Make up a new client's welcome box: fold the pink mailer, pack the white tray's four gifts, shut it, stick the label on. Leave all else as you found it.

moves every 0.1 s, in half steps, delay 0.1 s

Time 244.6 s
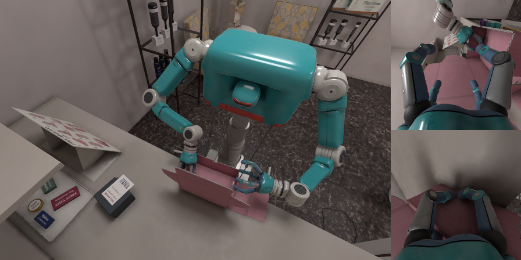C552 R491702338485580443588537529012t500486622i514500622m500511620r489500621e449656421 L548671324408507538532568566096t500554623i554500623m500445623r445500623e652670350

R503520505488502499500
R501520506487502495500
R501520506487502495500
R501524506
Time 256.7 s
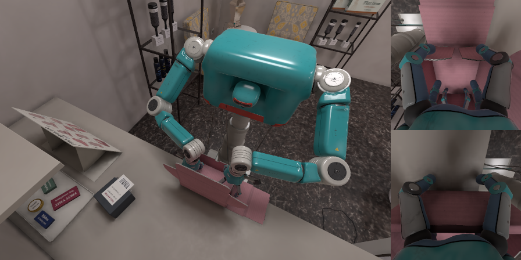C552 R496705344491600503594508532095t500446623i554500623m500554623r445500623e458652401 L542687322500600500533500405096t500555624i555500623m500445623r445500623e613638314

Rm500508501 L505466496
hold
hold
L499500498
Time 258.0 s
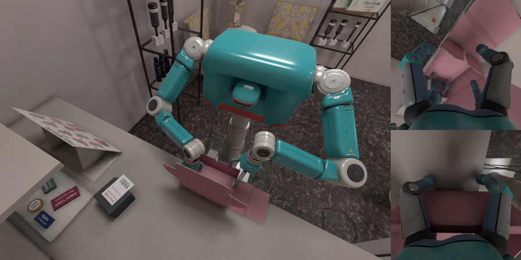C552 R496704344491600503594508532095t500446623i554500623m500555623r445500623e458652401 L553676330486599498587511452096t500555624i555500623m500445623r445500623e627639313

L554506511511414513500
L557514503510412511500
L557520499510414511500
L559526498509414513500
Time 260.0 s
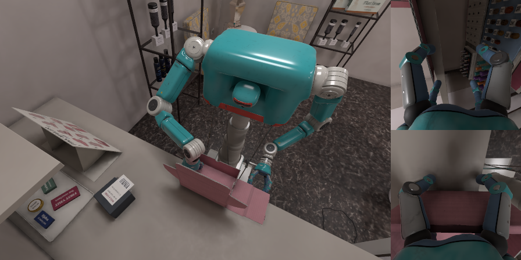C552 R496704344491600503594508532095t500446623i554500623m500554623r445500623e458652401 L580722330457528414447569549096t500555624i555500623m500445623r445500623e662673403

L490466470489506487500
L499446480493514468500
L500434487494520456500e538486486
L497432486495524449500i503500500e551482440
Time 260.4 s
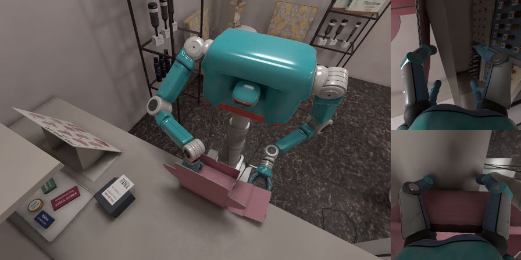C552 R496704344491600503594508532095t500446623i554500623m500554623r445500623e458652401 L578715325455528415460579547096t500555624i552500623m500445623r445500623e662674400

L489436487494530443500e549480405
Rm500511500 L481438489494536438500i504500500e534480392
L474438488492538435500i504500499
L468440489490540434500i504500499
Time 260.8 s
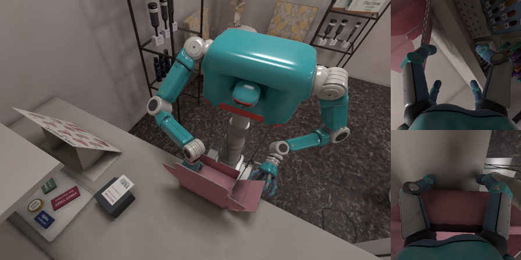C552 R496704344491600503595508532095t500446623i554500623m500554623r445500623e458652401 L576702323451544425508588546096t500555624i553500624m500445623r445500623e671670382

L464442491486542431500i504500499
L458446492485542429500
L454452493484542430500e423486380
L453458494481544429500e412480385
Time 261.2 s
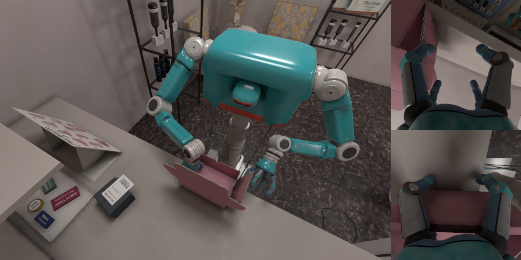C552 R496705344491600503595508532095t500446623i554500623m500555623r445500623e458652401 L568690321456561434563574526096t500555624i555500623m500445623r445500623e666667356

L453466494479548430500
L451472495479550430500
L451480495478554433500i500500501
L454490496478556437500i498500500
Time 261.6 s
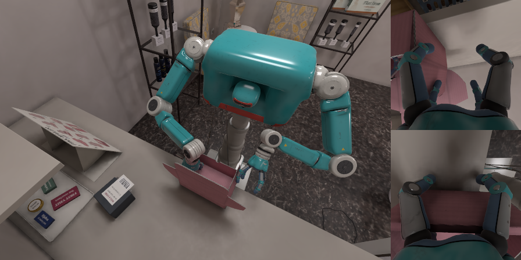C552 R496705344491600503595508532096t500446623i554500623m500555623r445500623e458652401 L559684321466571438593533487096t500555624i557500623m500446623r445500623e647661334

L454500496478560442500e428440431
L452510497478564442500i498500500e432436438
Rm500511501 L455520491479564443500t500492499i493500500m500506499r508500500
L460530486480564445500t500489499i487500500m500511499r512500500
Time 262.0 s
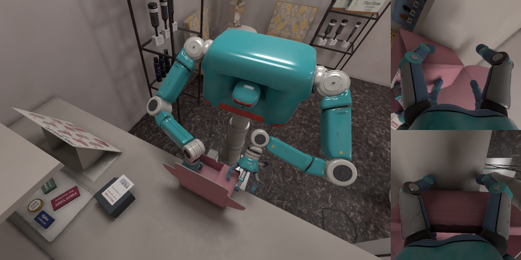C552 R496705344491600503594508532096t500446623i554500623m500555623r445500623e458653401 L549685320470574440582488444091t500554624i555500623m500450624r445500623e631649320

L469538482478558451500t500490500i487500500m500512500r512500500
L480544477477548458500t500493500i488500500m500512501r512500500
L489536477481534471500t500495500i488500500m500512501r512500500
L497520484493516486500t500492500i488500500m500511500r512500500
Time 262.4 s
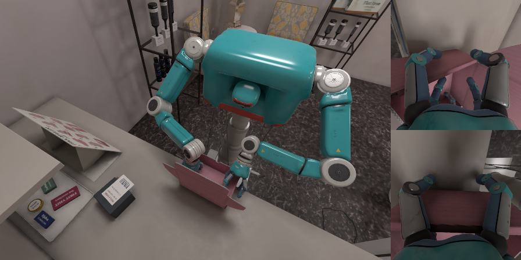C552 R496705344491600503595508532095t500446623i554500623m500555623r445500623e458653401 L543692316471575440545455423066t500542623i540500623m500463623r460500623e621641314

L503508492500504496500t500488500i488500500m500512500r512500500
L504504494504500498500t500488500i488500500m500513500r512500500
L504504494504500500500t500488500i488500500m500513499r512500500
L503504492t500488500i488500500m500515499r513500500
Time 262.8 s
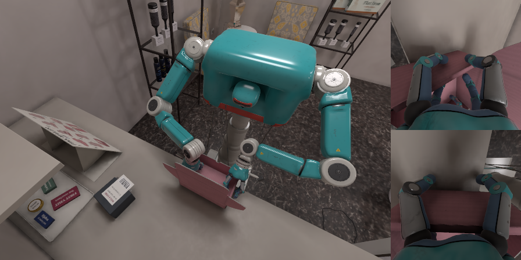C552 R496705344491600503595508532095t500446623i554500623m500555623r445500623e458653401 L542694316472576442539454420045t500529623i526500623m500471625r474500623e621639314

L505506491503498501500t500488500i489500500m500514499r508500500
L505504491504498500500t500494500i497500500m500504499r506500500
L503504492503500501500t500495500i501500500m500501498r504500500
L503504492503500501500t500496498i492500496m500513495r508500496
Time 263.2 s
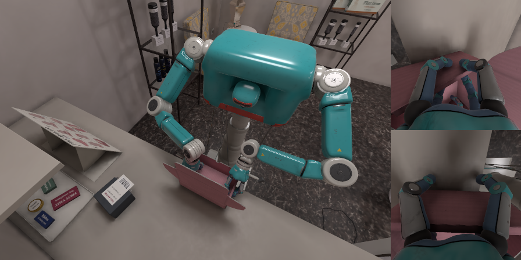C552 R496704344491600503595508532095t500446623i554500623m500555623r445500623e458653401 L543695315471578444538456419028t500518623i518500624m500476625r482500624e622639313

L504506494503500501500t500488493i479500489m500526488r520500489
L504506494t500482489i471500482m500534481r529500481
L505506493503500501500t500482489r528500481
Li473500482m500531481r529500480
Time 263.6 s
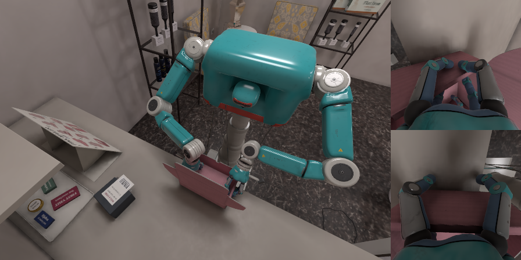C552 R496705344491600503595508532095t500446623i554500623m500555623r445500623e458652401 L543696315470578446537457418018t500514621i514500622m500483623r485500623e623639313

L505506496501498502500i475500483m500523486r526500482
L503506496502498504500t500488493i477500486m500519489r523500485
L503506496502500504500i478501486m500518489r523501485
L505508496t500489494i478501487m500517490r522501486
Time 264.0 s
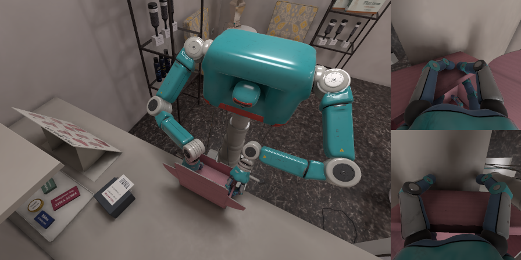C552 R496704344491600503595508532095t500446623i554500623m500555623r445500623e458652401 L543696315469579447537458417010t500511620i512500621m500488621r487500622e624639313

Li479501487r522501486
L505510496504500503500t500490494i479501487m500516491r522501486
Li480502488r521502487
L505512496i480502488m500515492r521502487
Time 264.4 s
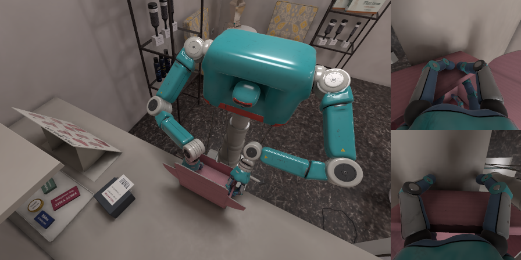C552 R496704344491600502595508531095t500446623i554500623m500555623r445500623e458652401 L543696315467578448536459416011t500511620i512500621m500487621r487500622e625639313

Li481502488r521502487
Lt500491495i481502488r521502487
Li481503489r521503487
Li481503489r521503487
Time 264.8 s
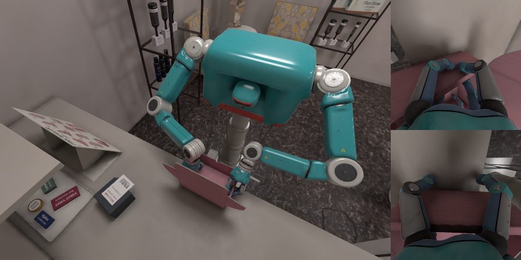C552 R496704344491600502595508531095t500446623i554500623m500555623r445500623e458653401 L543696315467578448536459416011t500511620i512500621m500487621r487500622e625639313

Li481503489r521503487
L505514496t500495497i490502495m500508496r511502494
Lt500500499i499500500m500501500r501500500
L506518495503498501500t500502500i502500500m500499500r499500500
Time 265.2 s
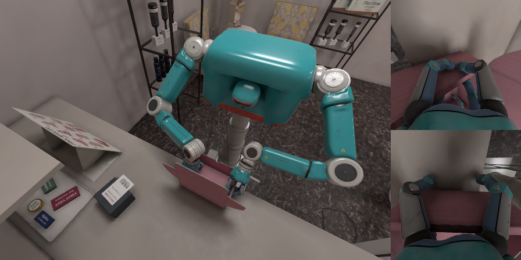C552 R496704344491600502595508531095t500446623i554500623m500555623r445500623e458653401 L543697315467578447536459416011t500512620i512500621m500487621r486500622e625639313

L506524495t500502500i503500500m500497500r498500500
L506526495m500498500
L506524495t500501500
L505522496
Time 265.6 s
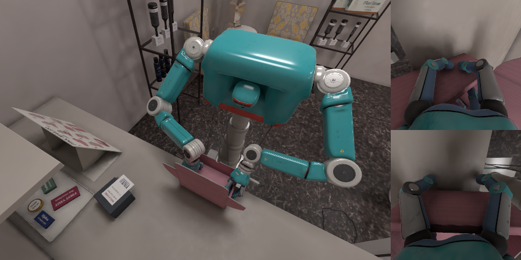C552 R496705344491600503595508532096t500446623i554500623m500555623r445500623e458653401 L544701315467579448536460416017t500514620i515500621m500483622r482500623e626640314

L505520496
L505516496m500502499r503500498
L505512496
Lr504500498
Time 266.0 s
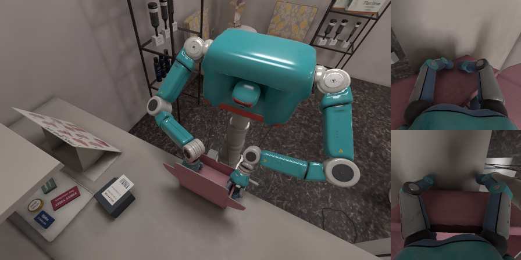C552 R496704344491600502595508531096t500446623i554500623m500555623r445500623e458652401 L544703315466579449536461415018t500514620i515500621m500483622r482500622e626642315

hold
Lr504500499
L505512496m500502500
L505518496r505500499
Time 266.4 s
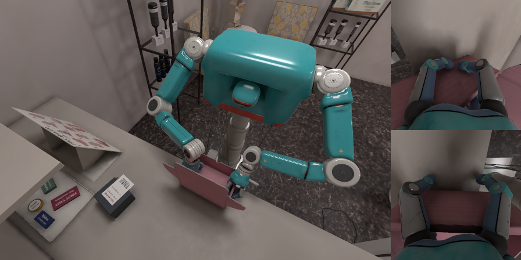C552 R496704344491600503595508531096t500446623i554500623m500555623r445500623e458652401 L544703315466579449536461415017t500514620i515500621m500484621r483500622e626641315

L506524495
L506528495
L505530493
L505530493m500501499r504500498
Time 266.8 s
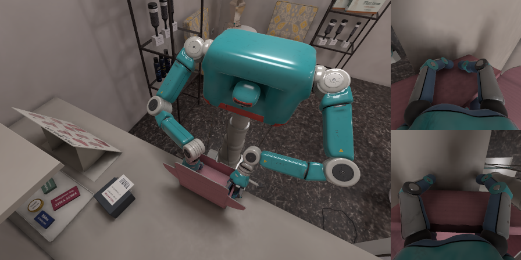C552 R496704344491600502595508531095t500446623i554500623m500554623r445500623e458652401 L543704315466580451535462414016t500514620i515500621m500485622r484500622e626642315

L507530492
hold
Rm500512500
hold
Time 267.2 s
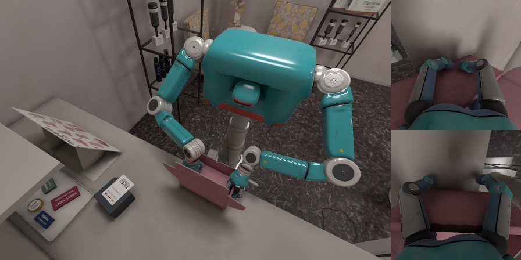C552 R496704344491600502595508531095t500446623i554500623m500554623r445500623e458653401 L543704315467581452535463414016t500515620i515500621m500485621r485500622e626641314

hold
R500506504t500508500i491500500m500495501r509500500 Lr503500498
R499482507499504512500t500512499i488500500m500489500r512500500 Lm500500501
R496448506498506510500t500510500i488500500m500490500r512500500e485474487 Lr502500499
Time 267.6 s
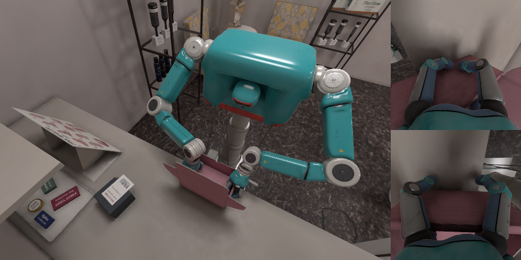C552 R496704345489599503595509531090t500450623i550500623m500553624r449500623e458653401 L543704315467581452535463414016t500515620i515500621m500485621r485500621e626641314

R495416503498506505500t500506500i495500500m500490499r505500500e465442475 Lt500499500
R493404504t500503500i496500500m500495500r505500500e454418469
R490410507t500503500i497500500m500495500e454410474 Lm500500499
R478436513t500505499i491500499m500492499r509500499e456424492
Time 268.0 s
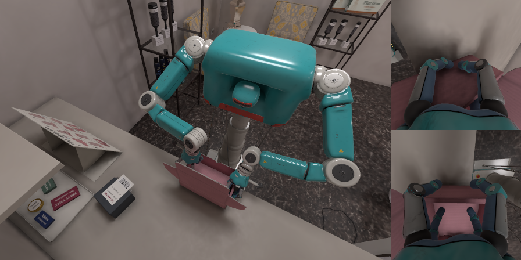C552 R495687346486599502595513527070t500458623i542500623m500542623r458500623e452642397 L543704315467581452535463414016t500514620i515500621m500485622r484500621e626641314

R469468518t500502500i499500500m500498500r501500500e461448510
R473496513e471470514
R483516506e485488510
R491522500t500499500i501500500r499500500
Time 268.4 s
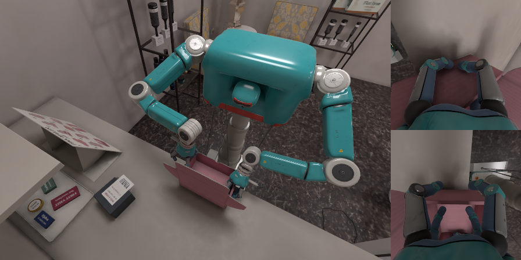C552 R489682350486599502595513528064t500461623i539500623m500539623r461500623e444630398 L543704315467581452535463414016t500514621i515500621m500484621r484500621e626641314

R496520497
R498518496
R500518496
R498522496 Lr502500500
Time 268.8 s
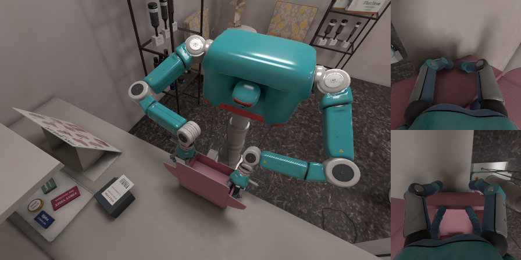C552 R489685350487599502595512528064t500460623i540500623m500538622r460500623e443630398 L543704315467581452535463414017t500514621i515500621m500484621r484500622e626641314

R496524495
R496524495m500503502 Lm500501500
Rm500503503
Rm500504504 Lr502500499
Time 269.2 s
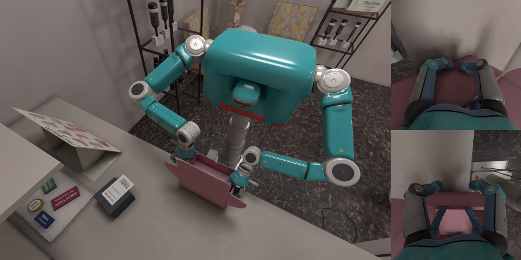C552 R489685350488599501595511528064t500460623i540500623m500538621r461500622e443631399 L543704315467581452535463414017t500514621i515500621m500484621r484500622e626641314

Rr499500501
hold
Rm500505505r499500502
R496520495t500504500i496500500m500499503r503500501 Lt500504500i504500500m500497500r497500499
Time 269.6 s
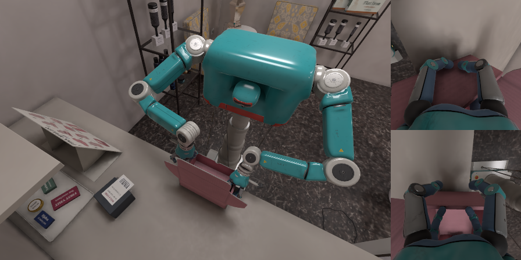C552 R489685350488599501595511528064t500460623i540500623m500538621r461500622e443631399 L543704315467581452535463414016t500514621i515500621m500484622r484500622e626641314

R496502497t500510500i495500500m500497502r504500500 L505518488489498505500t500515502i514500502m500485501r486500500
R501480497501506506500t500505500i495500500m500496501r505500500 L505508487487498506500t500524502i523500502m500472500r473500500
R526466494499520503500t500505500i495500500m500496501r505500500 L504498485485498505500t500528502i528500502m500470501r466500500
R559464493496534497500t500503500i495500500m500495500r505500500e526488463 L504490485t500526501i527500501m500474501r472500501
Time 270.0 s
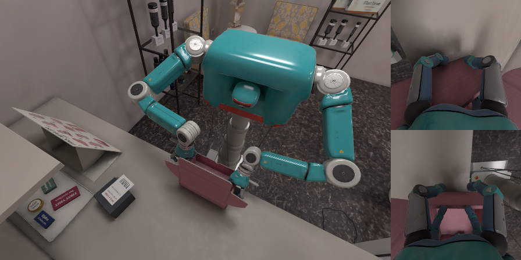C552 R489683350487599502596512525054t500467623i535500623m500535623r465500623e443630399 L544704314467580450535461415053t500533623i531500623m500466623r467500622e626641314

R585482492494548496500i495500500m500495500r505500500e540496454 L502480490t500517500m500483500r484500500
R598502490493556495500t500505498i493500498m500492498r508500498e554518456 L501468497498500501500i513500499m500486500r493500500
R603512492492562493500t500501500i498500500m500498500r502500500 L501446506508498494500r498500500
R603512492491562491500 L503424512518494487500i503500499m500498500
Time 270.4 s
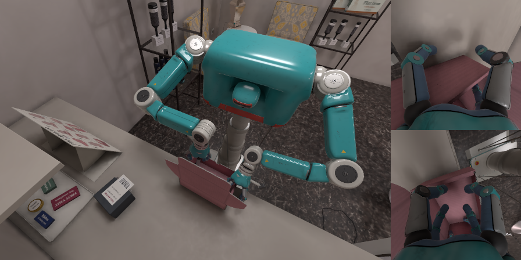C552 R508681348492600502599508489043t500472622i529500622m500528622r471500622e451630390 L544699313467579448535459416095t500553623i553500623m500445623r446500623e626640313

R594510492494556492500e558518467 L515410517526490481500t500501500m500501500
R577512493495546494500e546504471 L531410518531484481500
R542526495496528495500 L563440511527474491500
R515542499 L593474503520464504500m500501500
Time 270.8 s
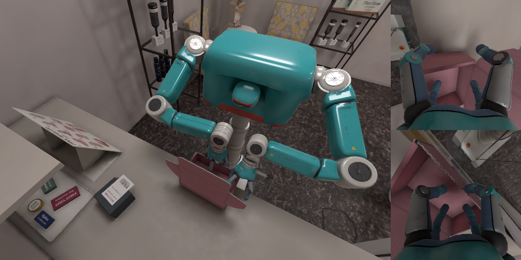C552 R526684346498600500588502453045t500471623i529500623m500529623r470500623e464635383 L549681316482591463539472413096t500554623i555500623m500445623r445500623e625629309

R503550501 L607492501515458508500
R498550501 L612494501516456510500
R500540504 L609496500516454510500
R502530508t500504500i496500500m500496500r504500500 L609496500515456508500
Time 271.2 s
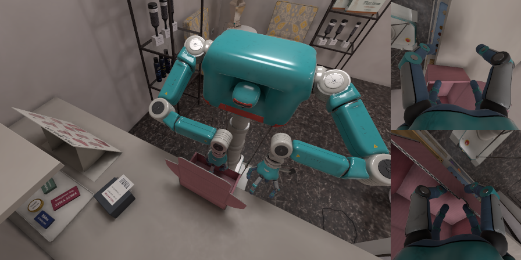C552 R527694345499600499587501451045t500471623i529500623m500529623r470500623e466640384 L572679316487594469566486427096t500554623i555500623m500445623r445500623e645627310

R504514507t500505500i495500500m500495500 L606494499513458509500
Rt500505500r505500500 L603494501513458509500
Rt500505500i495500500m500495500r505500500 L585496501512466505500
Rt500505500i495500500m500495500r505500500 L563496501509474505500
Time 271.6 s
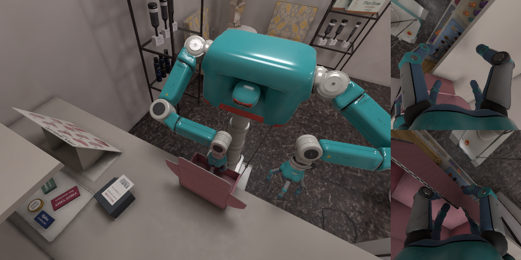C552 R527697346499600499587501451036t500476623i525500623m500525623r475500623e466642386 L595678316489596475587497450096t500554623i555500623m500445623r445500623e669621319

Rt500505500i495500500m500495500r505500500 L533496499
Rt500505500i495500500m500495500r505500500 L512498501
Rt500505500i495500500m500495500r505500500 L500498500500500500500
Rt500505500i495500500m500495500r505500500
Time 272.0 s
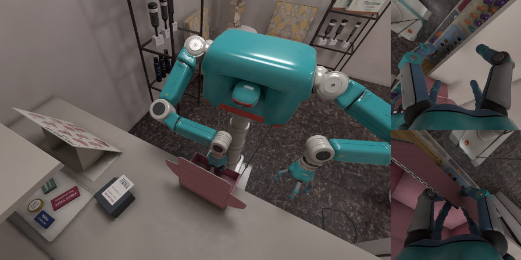C552 R527697346499600499587501451025t500481623i520500623m500520623r480500623e466642386 L601678316490597477591500458096t500554623i555500623m500445623r445500623e678615324

Rt500505500i495500500m500495500r505500500
Rt500505500i497500500m500495500r505500500 L501498502
Rt500505500i500500499m500495500r505500500 L502498504
Rt500505500m500494500r505500500 L503498505
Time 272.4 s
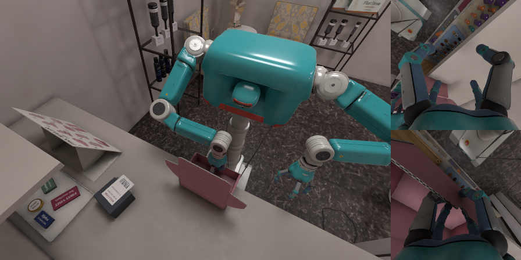C552 R527697346499600499587501451012t500488623i516500624m500514623r486500623e466642386 L601678316490597477591500458096t500554623i555500623m500445623r445500623e678615324

Rt500505500i501500500m500494500r505500500
Rt500505500m500494500r506500500
Rt500505500m500494499r506500500
Rm500494500r506500500
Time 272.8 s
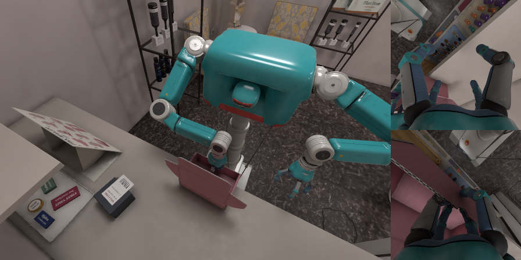C552 R527697346499600499587501451002t500493623i518500623m500509624r490500624e466642386 L601678317490597477591500458096t500554623i555500623m500445623r445500623e678615324

Rt500503498i495500498m500495497r506500497
Rt500505497i492500497m500492496r509500495
Rt500506497
Rt500511494i485500493m500485491r517500490
Rt500517489i477500487m500476483r526500482
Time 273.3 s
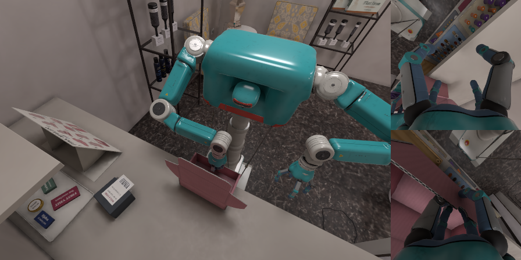C552 R527697346499600499587501451000t500495623i515500623m500506624r492500624e466642386 L601678317490597477591500458096t500554623i555500623m500445623r445500623e678615324

Rt500521485i472500482m500471477r531500476
Ri474500482
Rm500471476r530500475
Rt500521485i474500481r531500475
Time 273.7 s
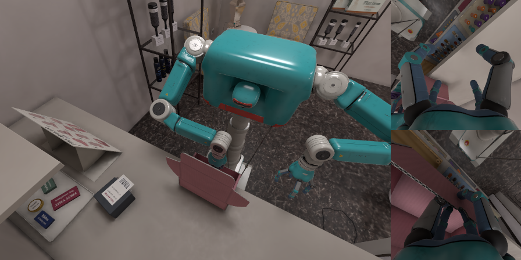C552 R527698346499600500587501451000t500496623i512500622m500505623r493500624e466642386 L601678317490597477591500458096t500554623i555500623m500445623r445500623e678615324

Rt500521484m500470475r531500474
Ri473500480
Rm500470474r532500473
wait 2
R501482502
R497464504
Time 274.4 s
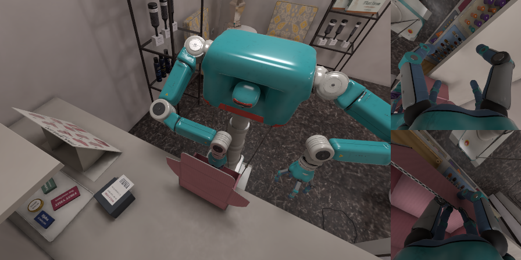C552 R527698346499600500587501451000t500497623i511500622m500504623r493500624e466642386 L601678317490597477591500458096t500554623i555500623m500445623r445500623e678615324

R483452506
R465446510501498502500 L501498502
R446446513
R435450514500498500500
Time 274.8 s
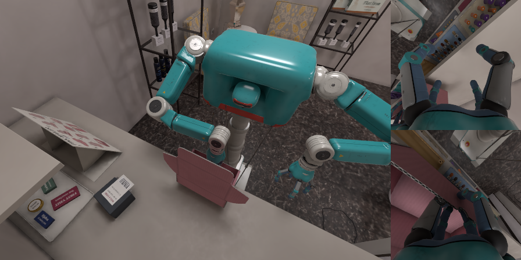C552 R524689348499600500588501452000t500497623i511500622m500504623r493500624e462638386 L601678317490597477591500458096t500554623i555500623m500445623r445500623e678615324

R429450515500496500500
R432452516
R435454514
R444458512498498501500
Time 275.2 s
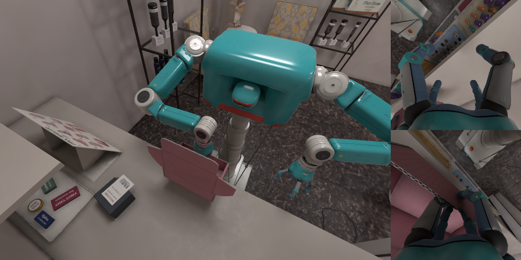C552 R509679350499600500589501454000t500497623i511500622m500504623r493500624e450632392 L601678317490597477591500458096t500554623i555500623m500445623r445500623e678615324

R456466510
R470476508500498500500
R484486503
hold
